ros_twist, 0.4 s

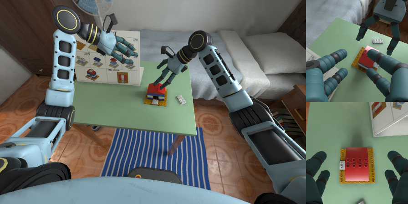R 550 24 880, 2 60 -80, 100 -3 0, 98, tips 19 -57 132, 19 57 132, -19 58 132, -19 -57 132. L 555 155 985, 35 -68 -64, -89 -46 0, 31, tips 19 24 131, 19 -23 131, -19 -24 131, -19 24 131. Base. Camera 126 10 1261, 57 7 -82, 12 -99 0

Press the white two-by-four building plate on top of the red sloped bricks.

right_twist: {linear: {x: 0.005, y: -0.056, z: -0.022}, angular: {x: -0.06, y: 0.01, z: -0.50}}
right_gripper: {position: 0.069}
right_thumb: {thumb_x: 0.000, thumb_y: 0.031, thumb_z: -0.010}
right_index: {index_x: 0.000, index_y: -0.030, index_z: -0.014}
right_middle: {middle_x: 0.000, middle_y: -0.029, middle_z: -0.009}
right_ring: {ring_x: 0.000, ring_y: 0.029, ring_z: -0.014}
left_twist: {linear: {x: 0.000, y: 0.000, z: 0.000}, angular: {x: 0.00, y: 0.00, z: 0.00}}
left_gripper: {position: 0.032}
left_thumb: {thumb_x: 0.000, thumb_y: 0.000, thumb_z: 0.000}
left_index: {index_x: 0.000, index_y: 0.000, index_z: 0.000}
left_middle: {middle_x: 0.000, middle_y: 0.000, middle_z: 0.000}
left_ring: {ring_x: 0.000, ring_y: 0.000, ring_z: 0.000}
cmd_vel: {linear: {x: 0.000, y: 0.000}, angular: {z: 0.000}}
